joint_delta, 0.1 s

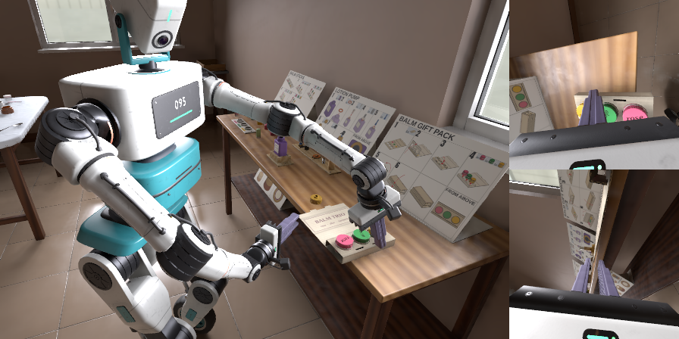R joints 55 7 -125 67 -104 -46 -98, 411 192 5, 27 96 1, -2 2 -100, 19. L joints 77 -1 -88 34 59 -78 -6, 671 125 44, 27 26 -93, -67 -64 -37, 0. Torso joints 341. Base. Camera 572 -641 628, -30 83 -46, 94 34 1

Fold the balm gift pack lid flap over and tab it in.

R497479503473499504513500 L490503499502495513504500 B500500500
